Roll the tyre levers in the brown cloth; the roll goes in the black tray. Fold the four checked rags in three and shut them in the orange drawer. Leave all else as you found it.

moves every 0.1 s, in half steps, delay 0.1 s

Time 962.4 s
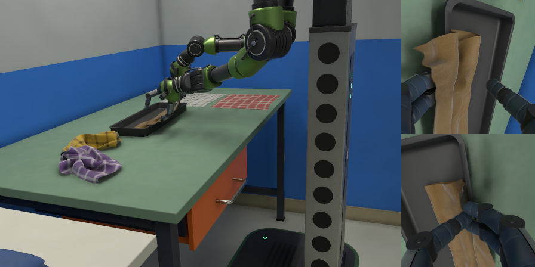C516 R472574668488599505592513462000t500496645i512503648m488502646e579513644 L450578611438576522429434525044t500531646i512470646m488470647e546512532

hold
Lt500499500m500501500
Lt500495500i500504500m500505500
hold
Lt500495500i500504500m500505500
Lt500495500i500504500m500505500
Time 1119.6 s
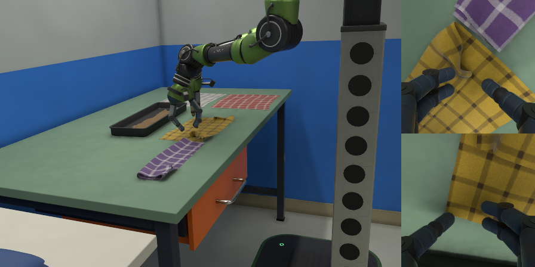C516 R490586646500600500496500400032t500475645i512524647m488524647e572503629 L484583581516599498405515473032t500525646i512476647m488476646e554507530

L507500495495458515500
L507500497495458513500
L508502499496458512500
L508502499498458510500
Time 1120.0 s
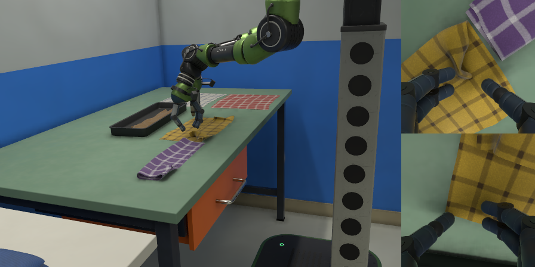C516 R490586646500600500496500400032t500475645i512524647m488524647e572503629 L485583581510599499412508454032t500525646i512476647m488476646e554507530

L508504499498458510500
L508504499498458510500
L508506499499462509500
L506508500499468509500
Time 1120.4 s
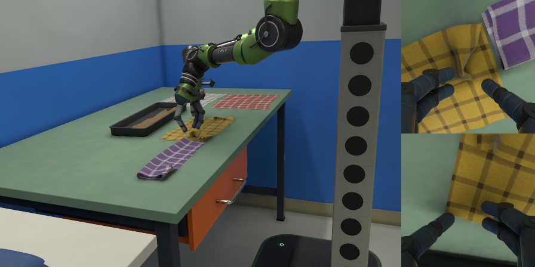C516 R490586646500600500496500400032t500475645i512524647m488524647e572503629 L486584581505600499425503434032t500525646i512476647m488476646e554506531

L506512500500474506500
L506514500500478506500
L504514500502482504500
L504514500501488502500
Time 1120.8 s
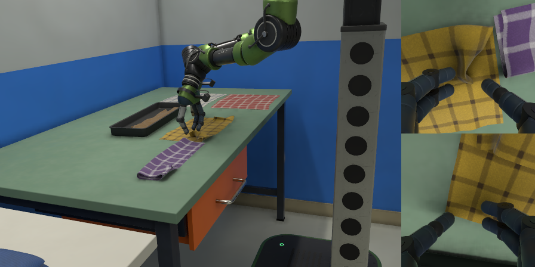C516 R490586646500600500496500400032t500475645i512524647m488524647e572503629 L486586581501600500436500423032t500525646i512476647m488476646e553506532

L504514500500492500500
L504514500500494500500
L504514500
L503512501500496500500
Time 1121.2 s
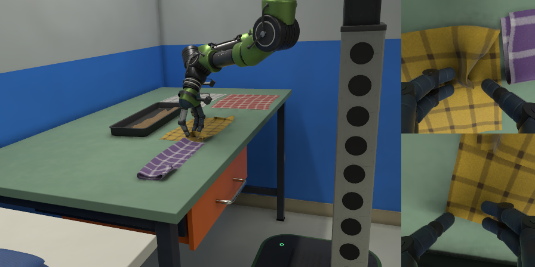C516 R490586646500600500496500400032t500475645i512524647m488524647e572503629 L487589581500600500440500420032t500525646i512476647m488476646e552506533

L503510501
hold
hold
hold
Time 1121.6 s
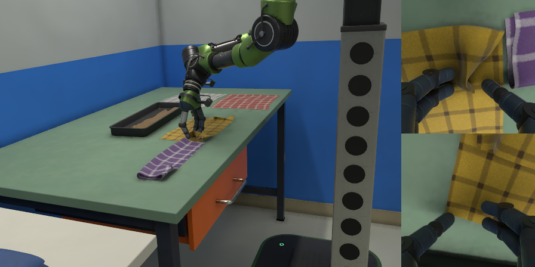C516 R490586646500600500496500400032t500475645i512524647m488524647e572503629 L487590581501600500441500419032t500525646i512476647m488476646e551506534

Lt500497500i500502500m500502500
L503498501t500495500i500505500m500505500
L503498503t500495500
L504498505t500495500i500505500m500505500
L504500505t500495500i500505500m500505500
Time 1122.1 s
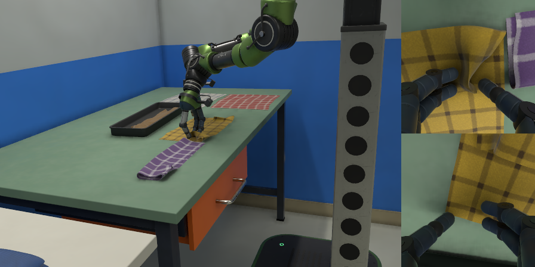C516 R490586646500600500496500400032t500475645i512524647m488524647e572503629 L487590581500600500441500419023t500520646i512480647m488480646e551506534

L504500505t500495500i500505500m500505500
L506500504t500495500i500505500m500505500
Lt500495500i500505500m500505500
L505500502t500495500i500505500m500505500
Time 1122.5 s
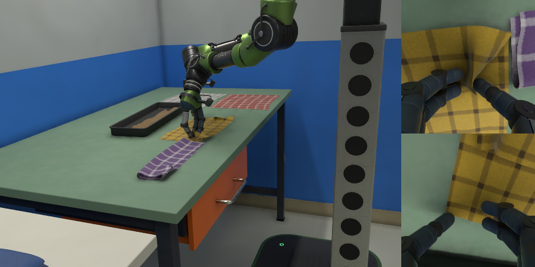C516 R490586646500600500496500400032t500475645i512524647m488524647e572503629 L488590582500600500441500419010t500514646i512486647m488486647e551506534

L503500503t500495500i500505500m500505500
L504500505t500495500i500505500m500505500
Lt500495500i500506500m500505500
L505498502t500495500i500506500m500505500
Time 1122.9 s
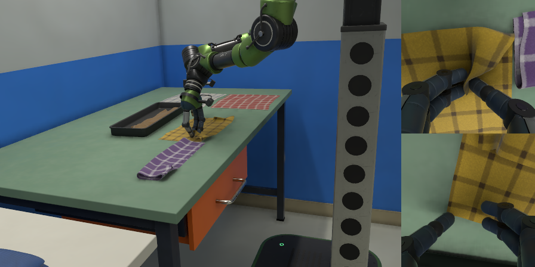C516 R490586646500600500496500400032t500475645i512524647m488524647e572503629 L488590583500600500441500419001t500509646i512491647m488491647e551506535

Lt500494500i500506500m500506500
Lt500498499i500508499m500507499
Li500505498m500508498
L502502499t500490495i500508496m500507496
Lt500483493i500512494m500511495
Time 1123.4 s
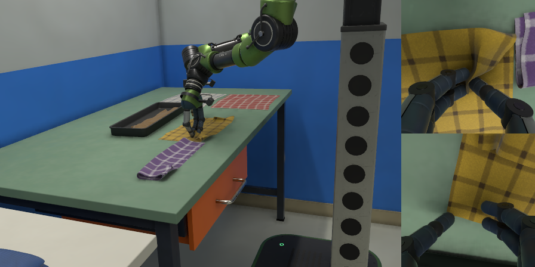C516 R490586646500600500496500400032t500475645i512524647m488524647e572503629 L488590583500600500441500419000t500509647i512493648m488493648e551506535

Lt500479490i500515493m500514493
hold
L502498499499500503500
L502494499497500503500
L504488498494500502500
L504482498493500503500
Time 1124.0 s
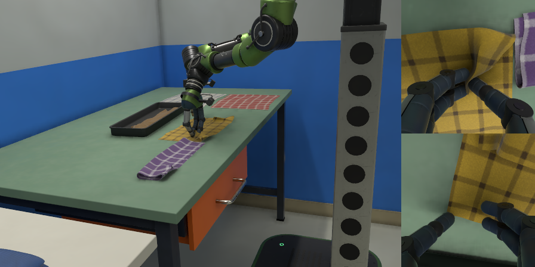C516 R490586646500600500496500400032t500475645i512524647m488524647e572503629 L488590583499600498441498419000t500509647i512493648m488494647e551506535

L506476498491500504500
L505472496489500505500
L507470495489500505500
L505472496489500505500
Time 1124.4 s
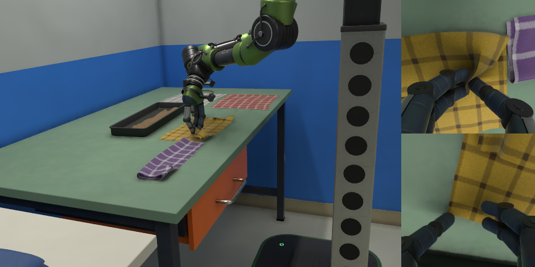C516 R490586646500600500496500400032t500475645i512524647m488524647e572503629 L489586582498600494441493420000t500509647i512493648m488494647e551506535

L506476498489500505500
L504480498
L504486498494500502500
L502490499496500502500
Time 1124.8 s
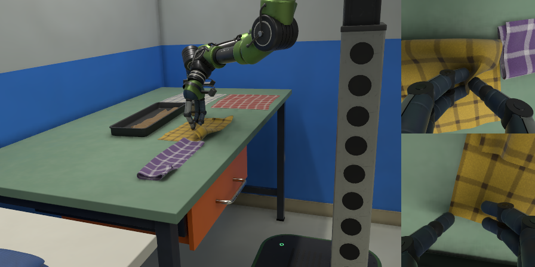C516 R490586646500600500496500400032t500475645i512524647m488524647e572503629 L489582582495599488441488420000t500509647i512493648m488494647e551506535

hold
L502498499
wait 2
Lt500483492i500513494m500511495
L501498497t500496496i500501497m500499497
L500498496t500511498i500488498m500487499
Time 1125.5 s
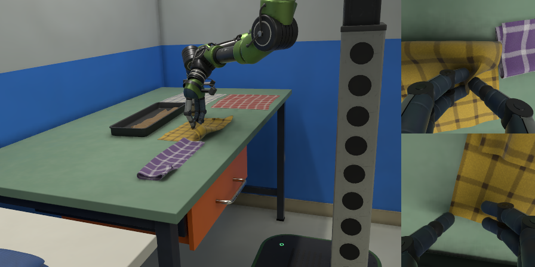C516 R490586646500600500496500400032t500475645i512524647m488524647e572503629 L489582582495599487441487420000t500509647i512493648m488494647e551506535

Lt500517500i500484499m500483500
L500500496t500517501i500484500m500484501
L500500496t500509500i500491500m500491500
L498500494t500503500i500497500m500497500
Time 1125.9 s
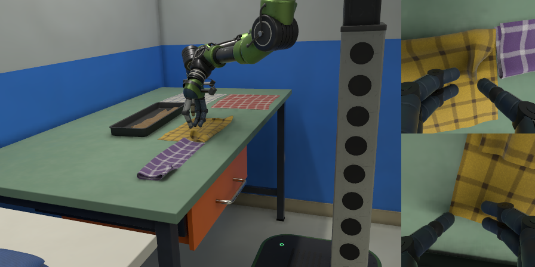C516 R490586646500600500496500400032t500475645i512524647m488524647e572503629 L489582581495599487441487420030t500524646i512477646m488477647e552506535

hold
L498498496
L500498496
L500498496
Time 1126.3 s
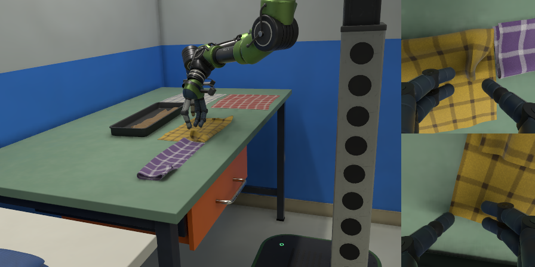C516 R490586646500600500496500400032t500475645i512524647m488524647e572503629 L489582581495599487441487420033t500526646i512476646m488476647e552506535

L500498496
hold
hold
hold
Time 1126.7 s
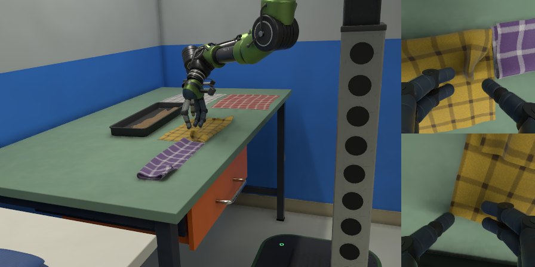C516 R490586646500600500496500400032t500475645i512524647m488524647e572503629 L488582580495599487441487420033t500526646i512476646m488476647e552506535

L498500501
L492498501
L482498503502502499500
L472498505504504498500
L461498510507506497500
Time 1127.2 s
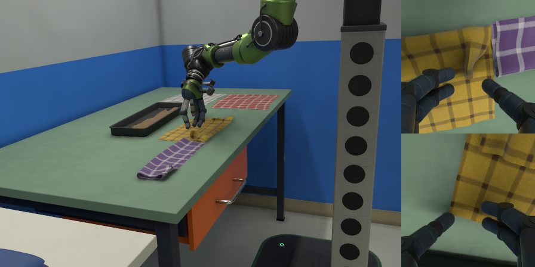C516 R490586646500600500496500400032t500475645i512524647m488524647e572503629 L487582580495599487441487420033t500526646i512476646m488476647e551506535

L451498512507508497500
L443498513509510496500
L439496515509510496500
L438496513509510496500
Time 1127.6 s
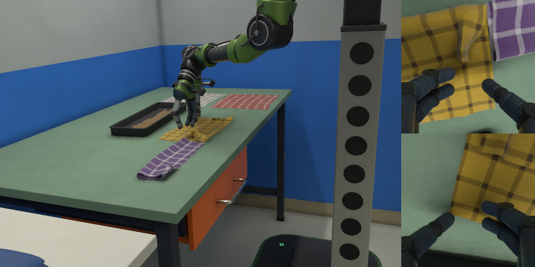C516 R490586646500600500496500400032t500475645i512524647m488524647e572503629 L480582582497600491437491422033t500526646i512476646m488476647e548506538

L436496513509510496500
L439500515507510497500
L443504513507508497500
L454512510506506500500
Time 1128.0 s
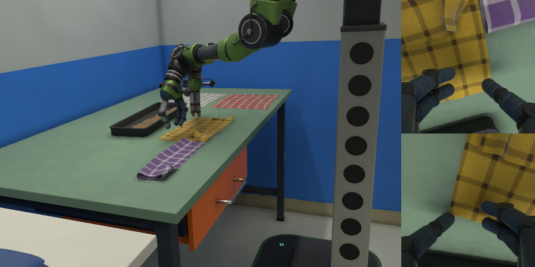C516 R490586646500600500496500400032t500475645i512524647m488524647e572503629 L469581585499600496433497426033t500526646i512476646m488476647e542504542

L468520507506506500500
L482522503
L492516501
L498508501
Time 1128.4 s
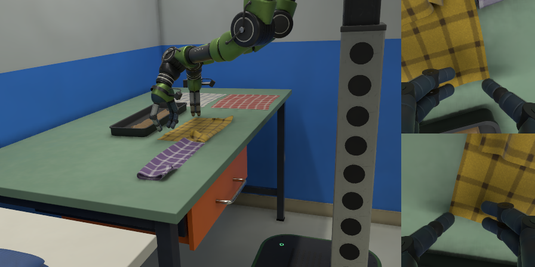C516 R490586646500600500496500400032t500475645i512524647m488524647e572503629 L463584586500600500430500428033t500526646i512476646m488476647e537503545

hold
hold
L502500499
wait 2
R501502497 L502502499
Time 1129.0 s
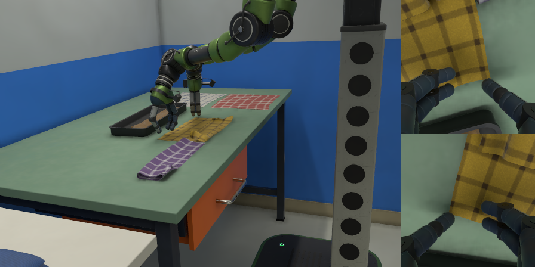C516 R490586646500600500496500400032t500475645i512524647m488524647e572503629 L462586586500600500430500428033t500526646i512476646m488476647e537503545

R500506496 L502504499
R500512494500502500500 L504510498500502500500
R500516494 L504516498
R499520492500504500500 L506522498
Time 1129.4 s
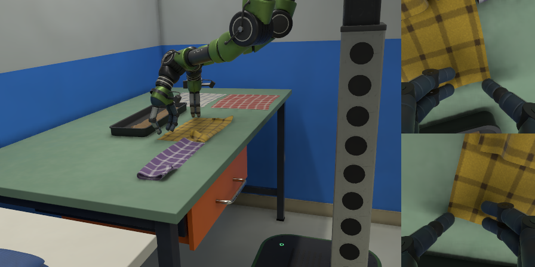C516 R490587645500600500496500400032t500475645i512524647m488524647e571502629 L462587586500600500430500429033t500526646i512476646m488476647e537503545

R499520492500504500500 L506522500500504500500
R499518492500504500500 L506518500
R500514496 L504512498
L502506499
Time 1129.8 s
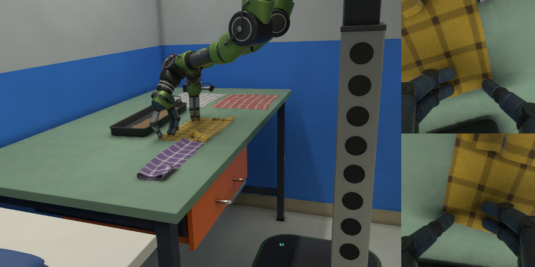C516 R490591644500600500494500400032t500475645i512524647m488524647e569502629 L463590586500600500429500430033t500526646i512476646m488476647e536502546

hold
R502502499 Lt500499500
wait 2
R502502499m500501501 L502502499
R502504499
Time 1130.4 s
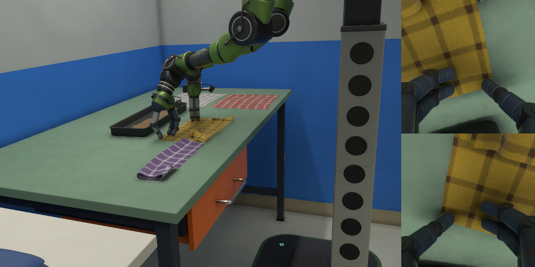C516 R490591644500600500493500400031t500475645i512523646m488523646e568501629 L463591586500600500428500430032t500525646i512476646m488476647e536502546

L502504499
Ri500501501m500502501
hold
Ri500502501
hold
Rm500503502
hold
Ri500503501 Lt500500499
Rt500504500i500497500m500498501 Lt500496500i500504500m500504500
Ri500495500m500495500 Lt500495500i500505500m500505500
R504506498t500504500i500495500 L502504499
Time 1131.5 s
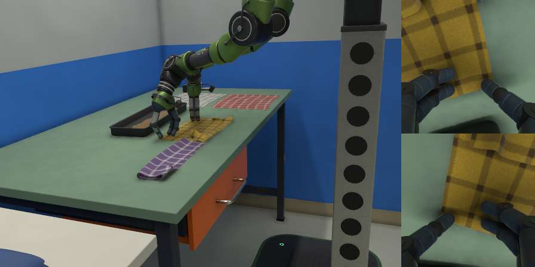C516 R490591644500600500493500400030t500475645i512523647m488523647e568501629 L463591586500600500428500430030t500524645i512477646m488477646e536502546

Rt500505500i500495500m500495500 Lt500496500i500505500m500505500
R504504500i500495500m500496500 L504504500t500496500i500505500m500505500
Rt500505500i500495500m500496500 Lt500496500i500505500
Rt500505500i500495500m500496500 Lt500496500i500505500m500505500
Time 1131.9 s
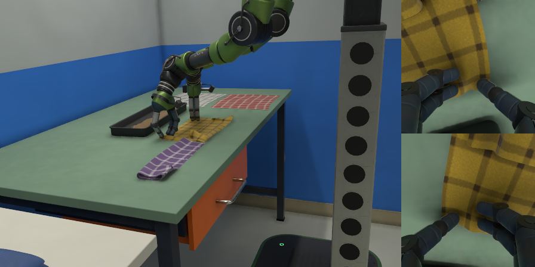C516 R489591643500600500494500400020t500481645i512518647m488518646e568501628 L463591587500600500428500430020t500519645i512482647m488481647e536502546

R503506503t500505500i500495500m500495500 Lt500496500i500505500m500505500
Rt500505500i500494500 Lt500496501i500506500m500505500
Rt500505500i500499500m500495500 Lt500496500i500506499m500506499
R505506502t500505500m500494500 L500506496t500495500i500502499m500507499
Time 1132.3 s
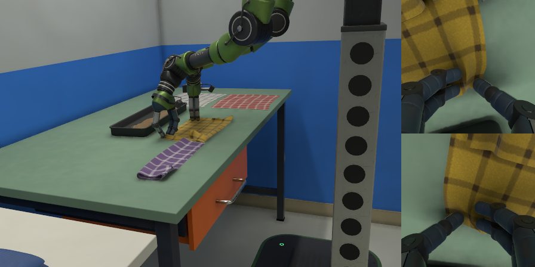C516 R489591643500600500493500400012t500487645i512516647m488516647e568501628 L463591587500600501428500430013t500514645i512484647m488483647e536502546

Rt500505500m500494500 Lt500494500m500506500
Rt500505500m500494500 Lm500505500
R505506502t500505500m500499500 Lt500495500i500502499m500505500
Rt500506500 Lt500495500m500506500
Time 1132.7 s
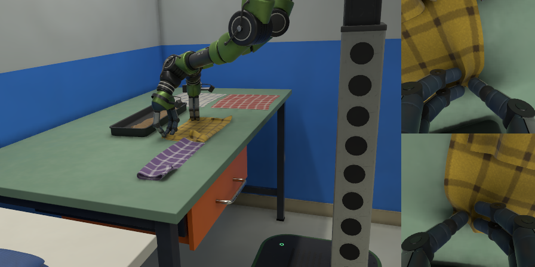C516 R489591643500600500493500400005t500492646i512516647m488513647e568501628 L463591587500600500429500430004t500508646i512484647m488489647e536502546

R505506502t500502499i500498499m500497499 L503504497t500495500m500506500
Rt500506497i500494498m500492498 Lt500497499i500503499m500503499
Rt500511494i500489497m500487496 L503506497t500491495i500508497m500508496
Rt500514492i500488495m500484494 Lt500486492i500513496m500513494
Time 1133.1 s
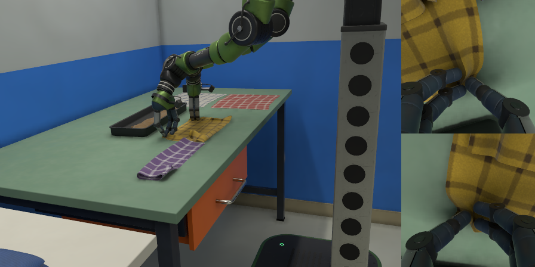C516 R489591643500600500494500400001t500496645i512514646m488514647e568501628 L463590587500600501428500430000t500505646i512484647m488491648e536502546

Rm500486495 Lt500486492i500513496m500514494
Ri500491496
L503504497
hold
R504506500 L503504497
L504506498
hold
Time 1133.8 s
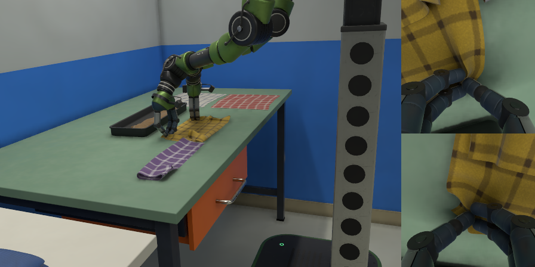C516 R489591643500600500494500400000t500499643i512511645m488512646e568501628 L463591587500600501429500430000t500501644i512488646m488492647e536502546

R504506500
L504504498
R504506498 L506504498
hold
L506506498
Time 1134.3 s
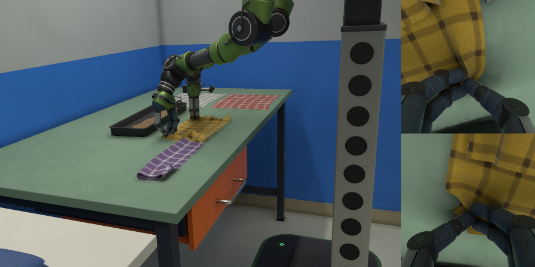C516 R489591643500600500494500400000t500499643i512511645m488511646e568501628 L463591587500600501429500430000t500501644i512488646m488492646e536502546

hold
R506504498 L504506500
hold
R506506498 L506504500
hold
